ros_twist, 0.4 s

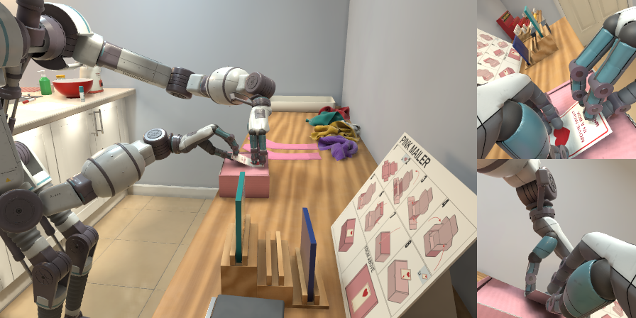R 726 45 110, 81 9 -57, 58 -8 81, 5, tips 22 45 155, 30 69 155, 6 72 154. L 808 56 95, 0 0 -100, -19 98 0, 27, tips 22 -34 153, 30 -80 153, 5 -82 154. Base. Camera 934 -1099 476, -15 94 -32, 99 16 -1

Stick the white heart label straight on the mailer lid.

right_twist: {linear: {x: 0.000, y: 0.000, z: 0.000}, angular: {x: 0.00, y: 0.00, z: 0.00}}
right_gripper: {position: 0.029}
right_thumb: {thumb_x: -0.001, thumb_y: -0.026, thumb_z: -0.006}
right_index: {index_x: 0.000, index_y: 0.014, index_z: -0.002}
right_middle: {middle_x: 0.000, middle_y: 0.017, middle_z: 0.000}
left_twist: {linear: {x: 0.000, y: 0.000, z: 0.000}, angular: {x: 0.00, y: 0.00, z: 0.00}}
left_gripper: {position: 0.027}
left_thumb: {thumb_x: 0.000, thumb_y: 0.009, thumb_z: 0.001}
left_index: {index_x: 0.000, index_y: -0.004, index_z: 0.003}
left_middle: {middle_x: 0.000, middle_y: 0.000, middle_z: 0.000}
cmd_vel: {linear: {x: 0.000, y: 0.000}, angular: {z: 0.000}}
